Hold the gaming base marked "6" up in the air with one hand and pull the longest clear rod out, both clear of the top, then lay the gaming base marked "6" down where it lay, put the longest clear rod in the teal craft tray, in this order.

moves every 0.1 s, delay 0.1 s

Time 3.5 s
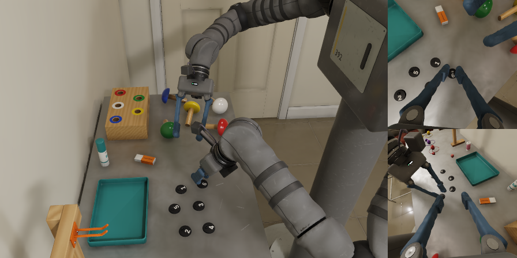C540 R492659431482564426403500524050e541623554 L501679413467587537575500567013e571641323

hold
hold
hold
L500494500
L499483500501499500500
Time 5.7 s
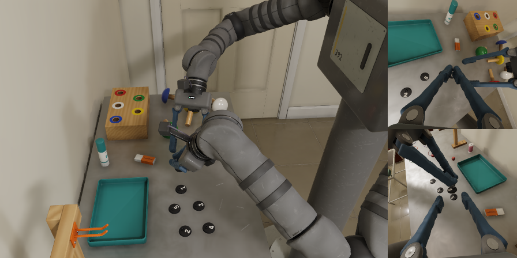C540 R490662419482564426403500524050e535627544 L485660409462578549547470583001e568640325

R494510478
R493510478500500500493
R495506481
R496503484
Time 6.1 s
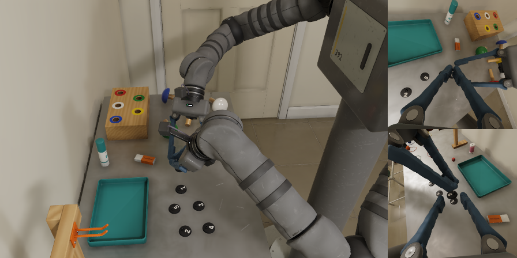C540 R488665413483564426403501523043e533629538 L485660409462578549547470583001e567640326

R497500490
hold
hold
hold
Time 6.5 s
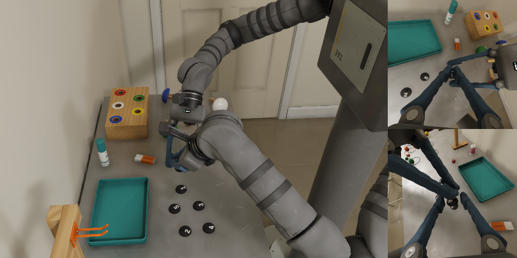C540 R487666409482564426403500523043e531630534 L485660409462578549547470583001e567640326

R500500500500500500477
hold
hold
hold
R500500500
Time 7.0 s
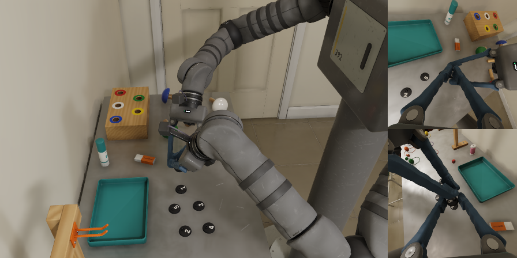C540 R487666409482564426403500523030e531630534 L485660409462578549547470583001e568640325

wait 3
L500499500
hold
L500498499
hold
L500498499
L500498500
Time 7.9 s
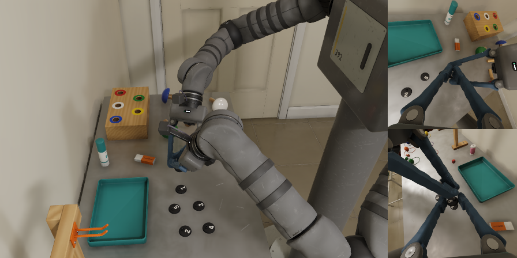C540 R487666409482564426403500523030e531630534 L485659408462578549547470583001e567640325

hold
L500498500
L500498499
hold
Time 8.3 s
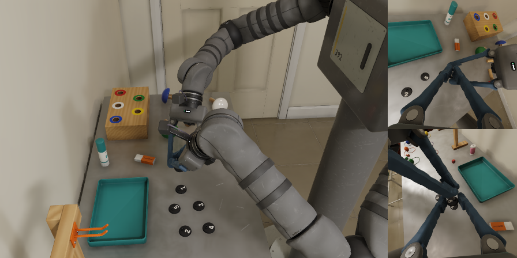C540 R487666409482564426403500523030e531630534 L485658408462578549547470583001e567640325

L500498499
L499498499
L499496499
L499495499
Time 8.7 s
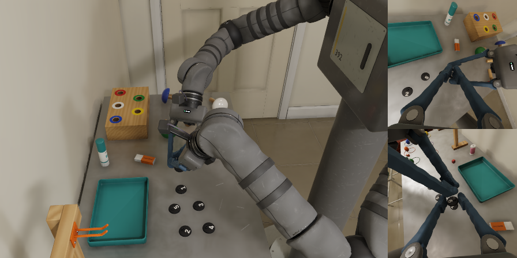C540 R487666409482564426403500523030e531630534 L485658408462578549547470583001e567639325

L500494498
L500492497e498499500
L500490496
L499490497
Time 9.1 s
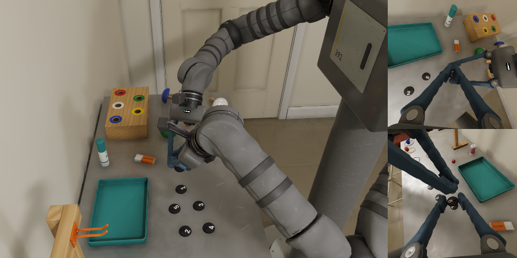C540 R487666409482564426403500523030e531630534 L485655407462578549547470583001e566639325

L499492498
hold
hold
hold
